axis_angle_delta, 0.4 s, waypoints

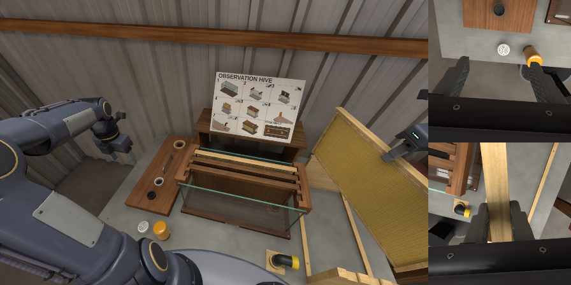R 447 -392 547, 19 6 -98, 33 -94 0, 25. L 360 450 403, 0 1 -100, 0 -100 -1, 74. Base. Camera 51 19 891, 69 16 -70, 23 -97 0

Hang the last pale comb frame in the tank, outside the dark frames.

right position: -0.9 14.4 0.5; rotation: 0.02 0.00 1.00 25.6; gripper: 0.0
left position: 0.0 0.0 0.0; rotation: -1.00 -0.04 -0.09 0.1
base: 0.0 0.0 0.0
